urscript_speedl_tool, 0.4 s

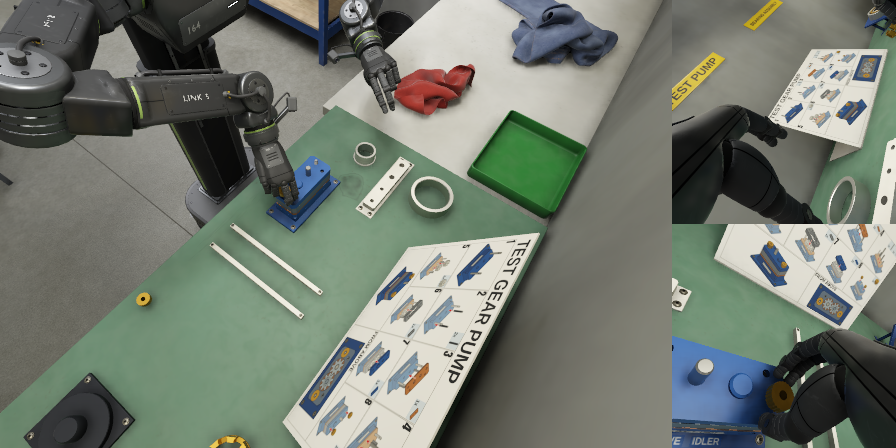R -81 599 398, 0 100 1, 45 1 -89, 34, tips 12 16 104, 20 63 105, 5 63 106, -8 34 54, -18 34 48. L 127 524 574, 42 72 -55, 0 61 79, 80, tips 13 7 104, 20 -85 106, 5 -86 105, -9 -34 55, -19 -34 49. Base. Camera 690, 4 88 47, 100 -4 0

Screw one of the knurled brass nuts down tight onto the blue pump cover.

speedl(in_tool([-0.004, -0.002, 0.001, 0.01, 0.00, -1.68]), a=5) # right
rq_move(145) # right
set_thumb([0.000, 0.000, 0.000]) # right
set_index([0.000, 0.000, 0.000]) # right
set_middle([0.000, 0.000, 0.000]) # right
set_ring([0.000, -0.001, 0.003]) # right
set_little([0.002, -0.002, 0.002]) # right
speedl(in_tool([0.000, 0.000, 0.000, 0.00, 0.00, 0.00]), a=5) # left
rq_move(4) # left
set_thumb([0.000, 0.000, 0.000]) # left
set_index([0.000, 0.000, 0.000]) # left
set_middle([0.000, 0.000, 0.000]) # left
set_ring([0.000, 0.000, 0.000]) # left
set_little([0.000, 0.000, 0.000]) # left
set_base([0.000, 0.000, 0.000])
